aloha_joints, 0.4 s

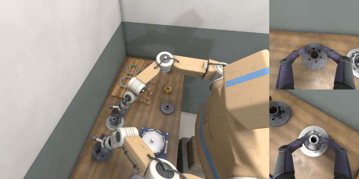R joints 99 11 -109 70 -49 -8 -144, 598 -93 54, 50 22 -84, 41 -91 0, 44, tips 0 -31 146, 0 30 146. L joints 106 -3 -124 61 -51 -9 -111, 640 104 86, 64 1 -77, 2 -100 0, 54, tips 0 36 146, 0 -35 147. Torso joints 441. Base. Camera 360 302 896, 14 -60 -79, -99 -16 -5
[1.849, -0.049, -2.161, 1.060, -0.883, -0.160, -1.929, 0.43, 0.000, 0.036, 0.146, 0.000, -0.035, 0.147, 1.724, 0.196, -1.899, 1.221, -0.855, -0.136, -2.510, 0.35, 0.000, -0.031, 0.146, 0.000, 0.030, 0.146, 0.441, 0.000, 0.000, 0.000]

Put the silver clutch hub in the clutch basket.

[1.849, -0.048, -2.161, 1.061, -0.883, -0.161, -1.929, 0.43, 0.000, 0.035, 0.146, 0.000, -0.036, 0.147, 1.701, 0.194, -1.909, 1.214, -0.832, -0.148, -2.519, 0.35, 0.000, -0.031, 0.146, 0.000, 0.030, 0.147, 0.441, 0.000, 0.000, 0.000]
